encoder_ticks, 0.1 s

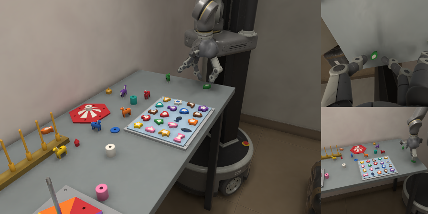R joints -55 12 -7 139 -1 40 104, 259 248 860, -11 -2 -99, 27 -96 -1, 39, tips 0 -32 176, 30 123 158, 0 30 178, -30 125 157. Torso joints 705. Base. Camera 910 1042 1278, -41 -77 -49, -88 48 -2
1422,2185,1963,3633,2039,2500,3226,39,0,-32,176,30,123,158,0,30,178,-30,125,157,705,0,0,2048

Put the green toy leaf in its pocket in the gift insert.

1411,2187,1966,3655,2064,2478,3273,39,0,-32,176,30,125,156,0,30,178,-30,126,157,705,0,0,2048
